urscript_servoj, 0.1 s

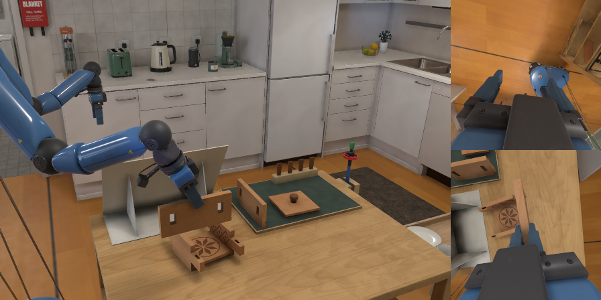R joints 42 34 80 17 -94 -38, 578 -573 250, 44 1 -90, 1 -100 0, 15. L joints 26 18 97 0 -115 -26, 485 414 186, 0 0 -100, 0 -100 0, 94. Torso joints 835. Base. Camera 234 -1479 809, 39 83 -39, 90 -43 1
servoj([0.7294, 0.5858, 1.3972, 0.3014, -1.6351, -0.6650]) # right
rq_move(213) # right
servoj([0.4568, 0.3158, 1.6984, 0.0001, -2.0123, -0.4566]) # left
rq_move(0) # left
set_torso([0.835])
set_base([0.000, 0.000, 0.0000])

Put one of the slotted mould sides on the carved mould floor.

servoj([0.7268, 0.5836, 1.4043, 0.2996, -1.6379, -0.6619]) # right
rq_move(254) # right
servoj([0.4599, 0.3181, 1.6924, 0.0012, -2.0098, -0.4593]) # left
set_base([-0.005, -0.041, 0.0431])
